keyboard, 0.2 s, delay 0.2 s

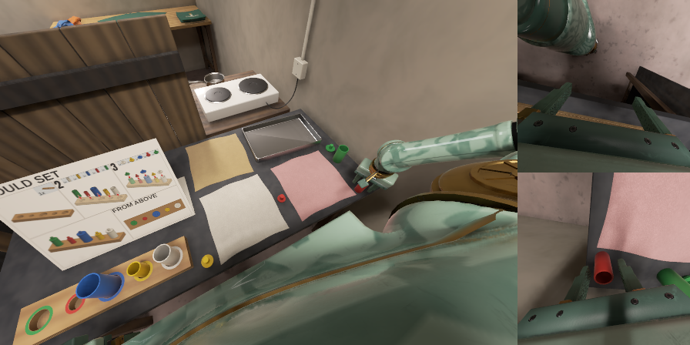R 407 581 345, 10 99 13, -75 -2 66, 49. L -345 562 -118, 0 100 0, -89 0 -46, 110. Base. Head -28 55. Camera 626, 0 82 57, 100 0 0

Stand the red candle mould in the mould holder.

R> x11
